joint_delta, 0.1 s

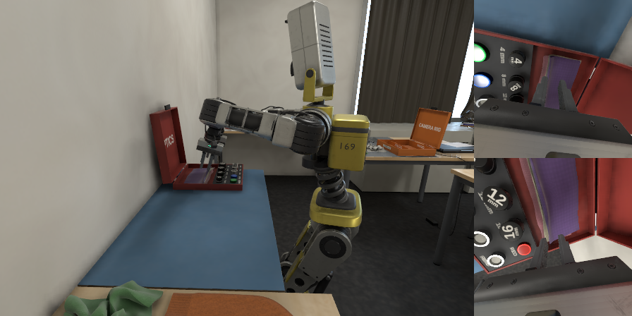R joints 82 40 -82 81 -102 77 -69, 574 -209 93, 25 9 -96, 91 32 27, 22. L joints 100 -1 -110 72 90 -74 3, 515 -39 94, 26 8 -96, 91 32 27, 22. Torso joints 419. Base. Camera -39 959 466, 36 -89 -28, -93 -37 0

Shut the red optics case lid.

R526491507487524546492500 L513505526489531471475500 B500500500
